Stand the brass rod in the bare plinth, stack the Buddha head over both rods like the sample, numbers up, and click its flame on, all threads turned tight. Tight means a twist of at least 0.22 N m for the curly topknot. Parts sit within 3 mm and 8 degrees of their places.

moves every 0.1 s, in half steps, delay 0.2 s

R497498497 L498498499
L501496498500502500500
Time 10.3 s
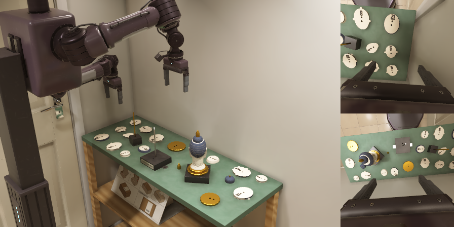C524 R500643644500600500434500575110e490549574 L417690730500600500434500575110e362642658

L510492498503506500500
L523484498506516502500
L537476497509526505500
L552468495513536506500
L563462488516546509500
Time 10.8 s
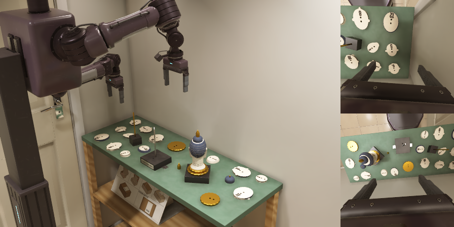C524 R500643644500600500434500575110e490549574 L421688730499600503441497581110e362642659

L570458484518554513500
L574456479522560517500
L572458475526566519500
L566462470527570524500
L556468466528570529500
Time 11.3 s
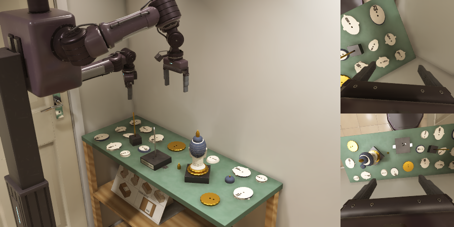C524 R500643644500600500434500575110e490549574 L440678726492597523488476596110e365638667

L546474466529570533500e521474534
L533482468531568537500e521472531
L519490474530566539500e518470534
L509496481528562540500e514470533
R498500499 L498502487528556540500e512472532
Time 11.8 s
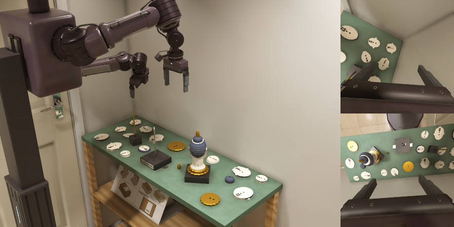C524 R500643644500600500434500575110e490549574 L453671717490582556559459570110e369631677

L491504492528550540500
L484506500524542539500
L480506504520536535500
L480504504518530531500e510480516
L482502506516522524500e512484510
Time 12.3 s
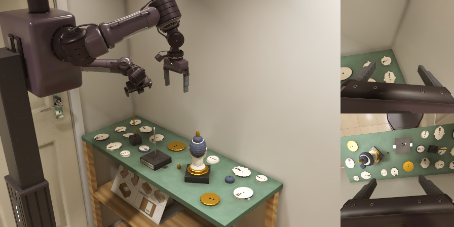C524 R500644644500600500434500575110e490549574 L452672715495561579595478523110e370624686

L488502505510514516500e509486508
L490502502505508510500e506490505
L494498500502504504500
hold
hold
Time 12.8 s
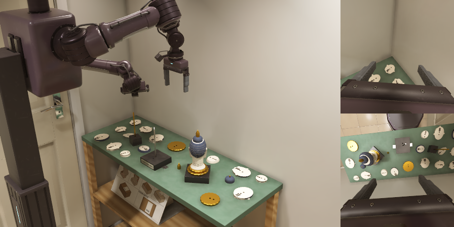C524 R500644644500600500434500575110e490549574 L449673717499552586600494505110e370620689

hold
hold
hold
L495498496
L495496496
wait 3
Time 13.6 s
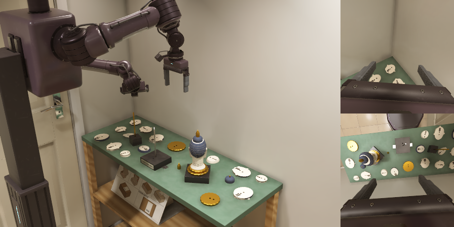C524 R500644644500600500434500575110e490549574 L449673717499552585600494505110e370621689

L498498499
L507498495500504497500
L522494484500512494500
L535492475497518492500
R497498497 L544494464494526489500
L545498457491532489500e532452525
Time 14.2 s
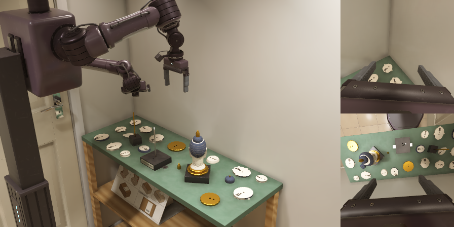C524 R500644644500600500434500575110e490549574 L452672715505552585600492499110e371619690

L532504457487532494500e534444524
L514510459486530501500e530436526
L491516468485524508500e527432526
L467520480485518514500e523432522
L451520495487510518500e518438519
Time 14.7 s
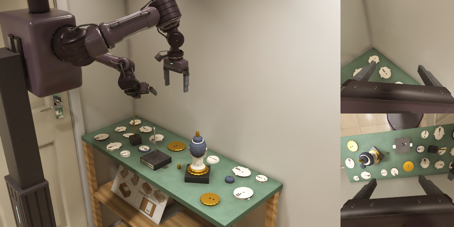C524 R500643644500600500434500575110e490549574 L461674704531560574595485473110e377607697

L441518507490504518500e514442515
L440512514493500518500e511450509
L450506515495496515500e508464507
L467502511496496510500e506478502
L483500504
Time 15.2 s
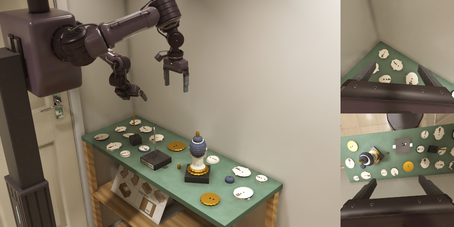C524 R500643644500600500434500575110e490549574 L447679705525571566594497467110e381590702

hold
hold
hold
B500499500
B500492500
B501481500
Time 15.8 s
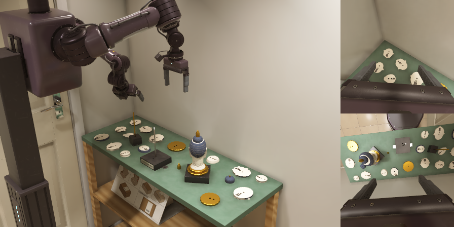C524 R500643644500600500434500575110e490549574 L444679706522573565595500469110e381587702

L502498494502500501500 B501469500
B501459500
B501452500
B502447500
B502445501
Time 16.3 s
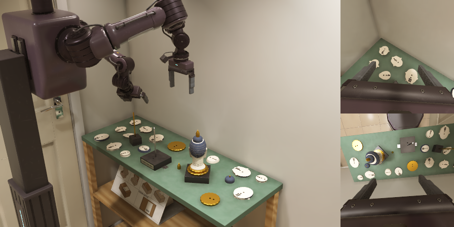C524 R508643636500600500434500575110e499549564 L452680698522573565595500469110e390588693

B502446501
B501450501
B501456500
B501464500
B501474500
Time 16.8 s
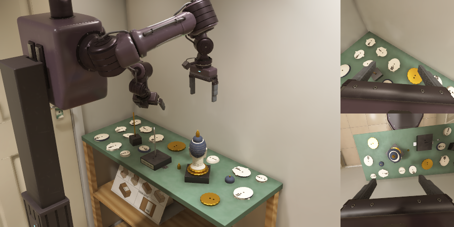C524 R529644613500600500434500575110e518549543 L473679676521572566595501469110e410588672

B500486500
hold
hold
hold
hold
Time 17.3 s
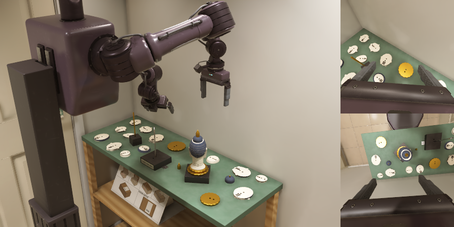C524 R537644604500600500434500575110e527549535 L481679666521572566595501469110e417587663

hold
hold
hold
hold
hold
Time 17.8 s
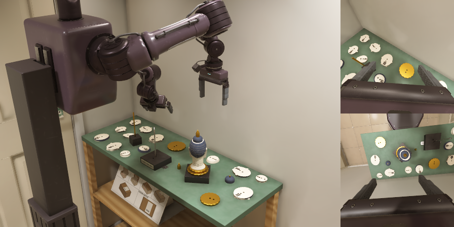C524 R537644605500600500434500575110e526549535 L480679667521572566595500469110e418588663

R491494495500486500500 L490480494494506500500
R488490489499470502496 L483458483490512502492
R483484483496454502500 L475436473486518504500
R478480476496438502492 L469420465482522508486e444442531
R475476473496422502500 L465404461480526511500e445408524
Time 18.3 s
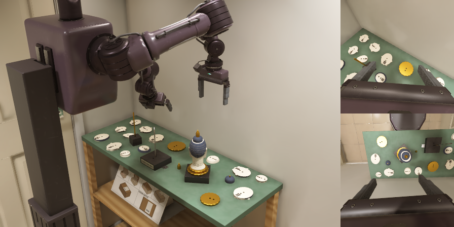C524 R536643604499600500426500567110e527548534 L479675666524575562594500465110e414584665

R474476472496412502497 L460396457475530513481e442386515
R472474471493408502500 L459394456476530516500e434392506
R475472468493406499496e480460499 L459396456477530517493e432408496
R475472471494406498500e478458494 L459394456479530518500e435410489
R475474471494408498496e481462491 L457396458480530520496e438420480
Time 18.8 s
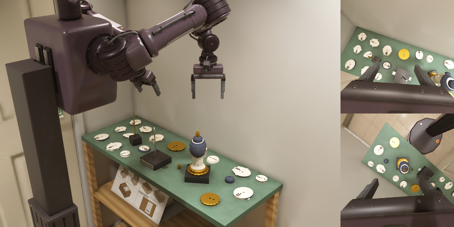C524 R530637597500600494400500499099e524540531 L469650655528588539582500442090e397560671

R477472469494408498500e479464487 L460402460481528518500e447426475
R477472469495406496497e483468480 L465414464486524517500e458436472
R477474472495406496500e494484471 L474436472488518514500e474456478
R475474473497406495496 L482458481492512509500e486472483
R477474475498406493500 L492478491
